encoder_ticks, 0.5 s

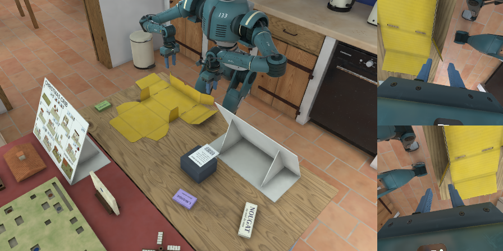R joints 59 43 -67 131 73 -104 172, 322 -140 907, 0 1 -100, 100 -1 0, 40. L joints 87 57 -96 133 83 -85 166, 321 195 908, -1 0 -100, -100 -1 1, 40. Torso joints 385. Base. Camera 1251 1005 1816, -50 -53 -69, -73 68 0
2719,2538,1287,3541,2883,860,4005,40,3035,2701,950,3561,2995,1083,3942,40,385,0,0,2048

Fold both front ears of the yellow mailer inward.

2690,2530,1269,3524,2836,876,4008,35,3003,2695,933,3553,2954,1105,3975,34,384,0,0,2048
